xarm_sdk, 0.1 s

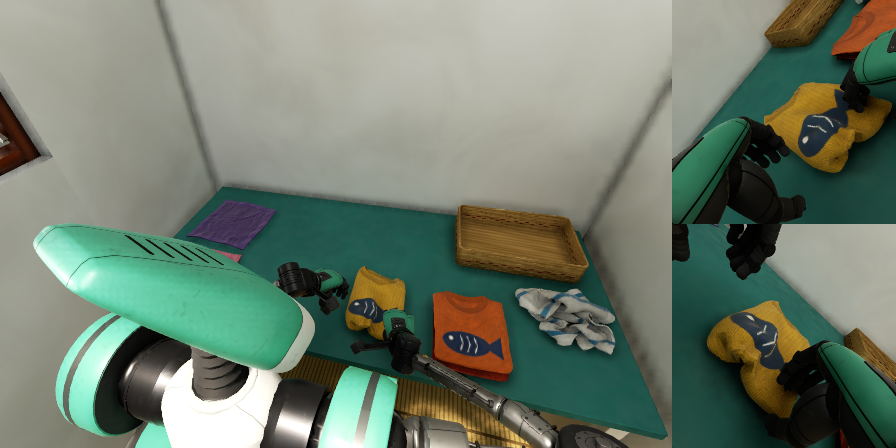R 434 -191 835, 25 7 -96, 93 24 26, 36, tips 15 21 124, 21 72 125, 4 72 125, -12 73 121, -28 75 110. L 441 -36 906, 7 -3 -100, -93 37 -8, 48, tips 15 -15 125, 21 -79 125, 4 -78 126, -13 -79 122, -28 -81 109. Base. Camera -109 -244 1651, 74 26 -62, 30 -95 -4
right.set_servo_cartesian([433.6, -191.4, 835.4, 164.7, -0.4, 104.5])
right.set_gripper_position(314)
right.move_thumb(14.8, 21.4, 124.2)
right.move_index(20.7, 72.0, 125.0)
right.move_middle(4.3, 71.9, 125.1)
right.move_ring(-12.4, 72.9, 121.5)
right.move_little(-27.9, 74.6, 109.5)
left.set_servo_cartesian([440.6, -35.9, 906.5, -175.6, 0.1, -111.6])
left.set_gripper_position(426)
left.move_thumb(15.3, -15.3, 124.7)
left.move_index(20.7, -78.5, 125.2)
left.move_middle(3.9, -78.3, 125.5)
left.move_ring(-12.8, -78.8, 121.6)
left.move_little(-27.9, -80.9, 109.3)
base.move(0.0, 0.0, 0.0)

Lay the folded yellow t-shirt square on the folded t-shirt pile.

right.set_servo_cartesian([433.8, -191.7, 829.9, 164.8, -0.4, 104.6])
right.set_gripper_position(318)
right.move_thumb(15.0, 21.9, 124.3)
right.move_index(20.7, 72.2, 125.0)
right.move_middle(4.3, 71.9, 124.7)
right.move_ring(-12.5, 73.4, 121.5)
right.move_little(-27.8, 74.5, 109.5)
left.set_gripper_position(428)
left.move_thumb(15.4, -15.1, 124.7)
left.move_index(20.6, -78.7, 125.3)
left.move_ring(-12.7, -79.0, 121.6)
left.move_little(-27.9, -81.0, 109.3)
base.move(-0.1, -0.1, 0.0)
